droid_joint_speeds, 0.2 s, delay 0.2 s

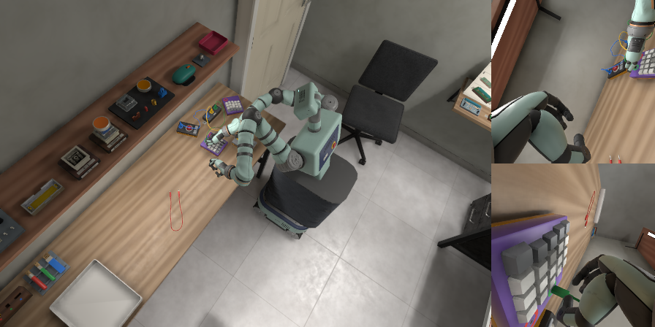R joints 118 2 -85 62 52 -42 16, 592 299 54, 79 9 -61, -8 100 4, 10, tips 14 23 90, 14 56 91, 6 36 62. L joints 146 30 87 123 -22 -139 -82, 394 513 242, 38 24 -89, -92 23 -33, 14, tips 14 -21 90, 14 -58 91, 5 -36 62. Torso joints 99. Base. Camera 35 1025 1533, 18 -44 -88, -82 -56 12

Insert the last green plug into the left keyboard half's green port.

[0.01, -0.06, 0.03, -0.24, 0.15, 0.12, -0.28, 0.91, 0.000, 0.000, 0.000, 0.000, 0.000, 0.000, 0.000, 0.000, 0.000, 0.02, 0.00, -0.02, 0.00, -0.01, -0.01, 0.01, 0.82, 0.000, 0.000, 0.000, 0.000, 0.000, 0.000, 0.000, 0.000, 0.000, -0.003, 0.000, 0.000, 0.00]
